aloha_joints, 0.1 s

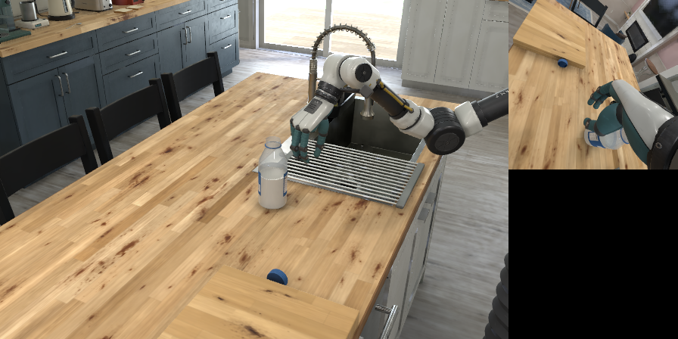R joints 48 21 82 32 -96 -18, 608 -340 1125, 0 0 -100, 94 34 0, 27, tips 15 26 124, 24 68 125, 6 68 125, -10 40 66, -22 39 59. Torso joints 450. Camera 1082 724 1710, -26 -84 -48, -96 30 -1
[0.841, 0.367, 1.431, 0.567, -1.673, -0.314, 0.28, 0.015, 0.026, 0.124, 0.024, 0.068, 0.125, 0.006, 0.068, 0.125, -0.010, 0.040, 0.066, -0.022, 0.039, 0.059, 0.450]

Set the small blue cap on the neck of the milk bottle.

[0.840, 0.366, 1.431, 0.567, -1.673, -0.315, 0.29, 0.015, 0.024, 0.125, 0.024, 0.071, 0.126, 0.006, 0.066, 0.124, -0.010, 0.040, 0.065, -0.021, 0.039, 0.058, 0.450]
